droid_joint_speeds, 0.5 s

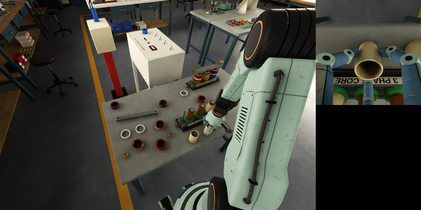R joints 41 27 126 14 22 -113, 273 -256 41, 0 0 -100, 50 87 0, 40, tips 0 -27 147, 24 14 147, -24 14 147. Torso joints 282. Base. Camera 43 178 709, 59 -27 -76, -42 -91 0

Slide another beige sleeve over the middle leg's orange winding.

[0.02, -0.26, -0.01, -0.11, 0.26, 0.11, 0.84, 0.000, 0.014, -0.006, -0.017, -0.009, -0.009, 0.017, -0.008, -0.009, 0.000, 0.000, 0.000, 0.000]
